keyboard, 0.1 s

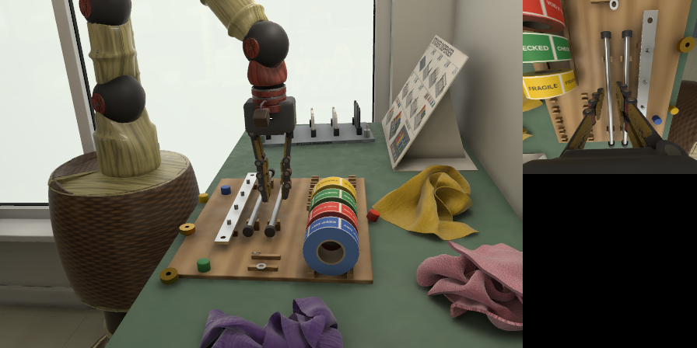R 1 385 904, 0 100 0, -99 0 16, 24. Camera 450, -3 36 93, 100 7 0

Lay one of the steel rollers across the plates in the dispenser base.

> d1 f3
